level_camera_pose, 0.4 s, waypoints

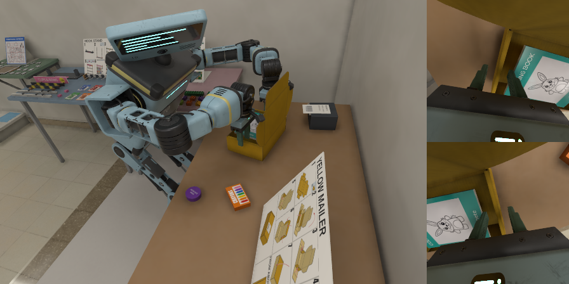R 50 635 808, -1 100 -1, -56 -1 -83, 43. L 185 636 1004, 0 100 1, -57 1 -82, 43. Base. Camera 720, -7 62 78, 99 12 0
R512659452499600499444499417043 L546659501500600501443501418043 B500500500

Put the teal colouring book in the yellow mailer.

R513673453500600500444500417045 L546674500499600500443500418045
